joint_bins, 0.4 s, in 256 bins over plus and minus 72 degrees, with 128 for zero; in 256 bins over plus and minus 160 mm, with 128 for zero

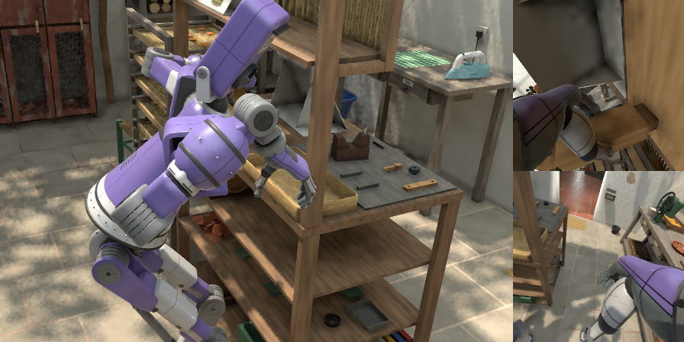R joints 126 116 -47 128 -58 98 -157, 239 -367 259, -18 18 -97, 98 5 -17, 80, tips 15 -1 124, 21 95 125, 4 94 125, -12 95 122. L joints 109 125 -95 106 9 -46 21, 219 788 131, -29 89 -35, -95 -30 0, 49, tips 16 -15 125, 24 -79 125, 7 -79 125, -10 -44 56. Torso joints 363. Base. Camera 69 -1470 864, 9 89 -44, 100 -8 5

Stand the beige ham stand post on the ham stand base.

128 128 128 128 128 128 128 213 128 128 128 128 128 128 128 128 128 128 128 128 129 128 127 128 127 128 129 92 127 137 131 128 123 129 128 124 130 128 128 128 128 128 128 128
